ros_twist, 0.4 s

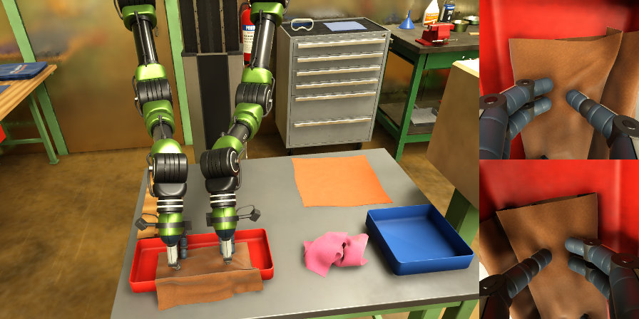R 753 -32 883, 1 0 -100, -100 -3 -1, 15, tips 0 -16 146, 12 15 147, -12 16 147. L 737 90 883, 1 1 -100, 99 10 1, 14, tips 0 16 145, 12 -15 146, -12 -15 147. Base. Camera 1353 162 1560, -84 -4 -54, -3 100 -4

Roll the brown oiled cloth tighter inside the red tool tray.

right_twist: {linear: {x: 0.020, y: 0.003, z: 0.000}, angular: {x: 0.00, y: -0.05, z: 0.00}}
right_gripper: {position: 0.014}
right_thumb: {thumb_x: 0.000, thumb_y: 0.000, thumb_z: 0.000}
right_index: {index_x: 0.000, index_y: 0.000, index_z: 0.000}
right_middle: {middle_x: 0.000, middle_y: -0.003, middle_z: 0.001}
left_twist: {linear: {x: 0.020, y: 0.002, z: 0.002}, angular: {x: 0.00, y: -0.02, z: 0.00}}
left_gripper: {position: 0.014}
left_thumb: {thumb_x: 0.000, thumb_y: 0.000, thumb_z: 0.000}
left_index: {index_x: 0.000, index_y: 0.000, index_z: 0.000}
left_middle: {middle_x: 0.000, middle_y: 0.000, middle_z: 0.000}
cmd_vel: {linear: {x: 0.000, y: 0.000}, angular: {z: 0.000}}
